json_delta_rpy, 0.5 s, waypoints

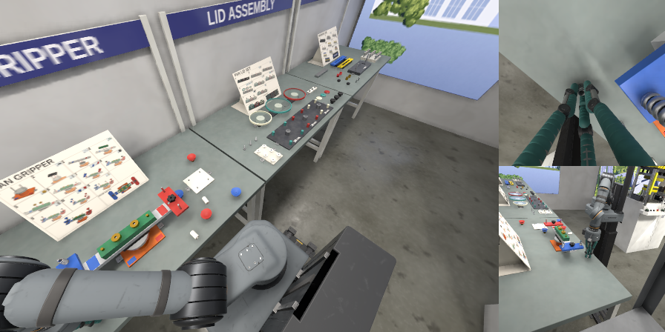R 354 450 19, 0 0 -100, 100 4 0, 15. Base. Camera -7 113 793, 44 -47 -77, -73 -69 0

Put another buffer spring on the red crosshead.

{"arm": {"position": {"x": 3.1, "y": -14.9, "z": 25.0}, "rotation": {"roll": -0.1, "pitch": 0.0, "yaw": -0.9}, "grip": 0.06}, "base": {"forward": 0.0, "left": 0.1, "turn_left": 0.0}}
